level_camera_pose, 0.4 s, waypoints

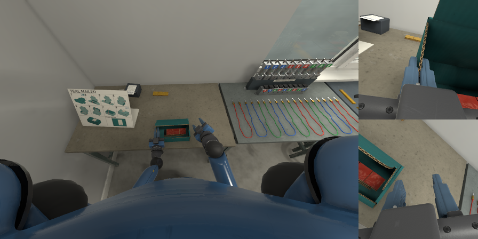R 111 618 356, -18 49 85, 63 -61 48, 45. L -154 740 375, -9 1 100, 100 -2 9, 6. Base. Camera 858, 0 85 53, 100 0 0
R528655339482549585563439548045 L462685344491501600600498509006 B500500500

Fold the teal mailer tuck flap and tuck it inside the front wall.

R520647342484559579539430560045 L462685344491501600600499509000
